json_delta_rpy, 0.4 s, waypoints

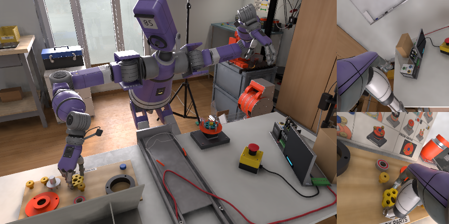R 480 -527 24, 0 0 -100, 78 -63 0, 32, tips 15 15 124, 15 79 125, 6 44 67, -10 41 58. L 380 372 335, 0 0 -100, -94 -34 0, 96, tips 15 12 123, 21 -106 124, 4 -106 125, -13 -107 122. Base. Camera 1212 -469 688, -79 35 -50, 41 91 -1

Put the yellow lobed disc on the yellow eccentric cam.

{"right": {"position": {"x": -0.6, "y": 9.4, "z": 86.1}, "grip": 0.17, "thumb": {"thumb_x": 0.7, "thumb_y": 10.0, "thumb_z": -1.0}, "index": {"index_x": 1.0, "index_y": -10.6, "index_z": -1.1}, "middle": {"middle_x": 0.0, "middle_y": 0.0, "middle_z": -3.6}, "ring": {"ring_x": 0.0, "ring_y": 0.4, "ring_z": -2.1}}, "base": {"forward": -0.1, "left": 0.2, "turn_left": 0.0}}
